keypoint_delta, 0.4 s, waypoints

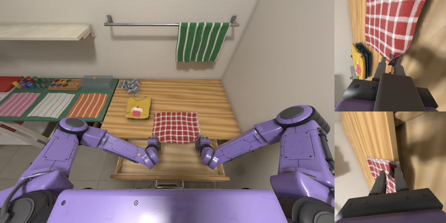R 209 713 293, 0 66 75, 0 75 -66, 26. L -82 715 292, 0 67 75, 0 75 -67, 25. Base. Head 0 54. Camera 1547, 0 81 58, 100 0 0

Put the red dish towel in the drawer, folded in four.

R500487485500500501500505494 L500487485500505493500500500 B500500500 E501500
